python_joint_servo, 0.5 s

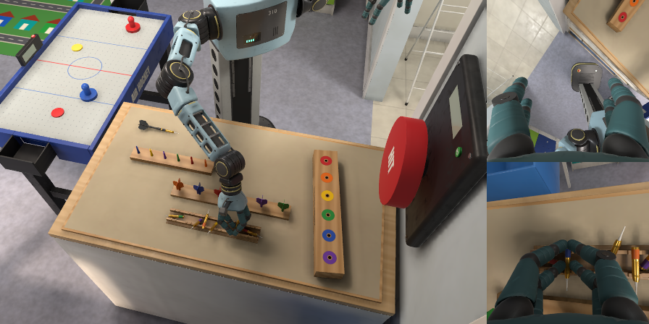R joints 98 38 -124 59 -89 48 -23, 683 -370 48, 43 -15 -89, -62 -77 -17, 0, tips 19 -7 131, 19 6 131, -19 10 131, -19 -11 131. L joints 165 41 -135 84 138 -110 120, 400 280 439, 0 0 -100, 0 -100 0, 112, tips 19 66 131, 19 -66 131, -19 -66 131, -19 66 131. Torso joints 641. Base. Camera 1182 -574 1142, -53 25 -81, 43 90 0
right.servo_j([1.707, 0.661, -2.163, 1.023, -1.548, 0.831, -0.405])
right.gripper.move(0.000)
right.move_thumb(0.019, -0.007, 0.131)
right.move_index(0.019, 0.006, 0.131)
right.move_middle(-0.019, 0.010, 0.131)
right.move_ring(-0.019, -0.011, 0.131)
left.servo_j([2.888, 0.721, -2.357, 1.472, 2.408, -1.919, 2.086])
left.gripper.move(0.112)
left.move_thumb(0.019, 0.066, 0.131)
left.move_index(0.019, -0.066, 0.131)
left.move_middle(-0.019, -0.066, 0.131)
left.move_ring(-0.019, 0.066, 0.131)
torso.move(0.641)
base.move(0.000, 0.000, 0.000)

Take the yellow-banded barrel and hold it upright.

right.servo_j([1.841, 0.812, -2.136, 1.342, -1.567, 0.797, -0.475])
right.move_thumb(0.019, -0.006, 0.130)
right.move_index(0.019, 0.003, 0.129)
right.move_middle(-0.019, 0.004, 0.129)
right.move_ring(-0.019, -0.006, 0.129)
left.servo_j([2.890, 0.723, -2.358, 1.475, 2.408, -1.918, 2.088])
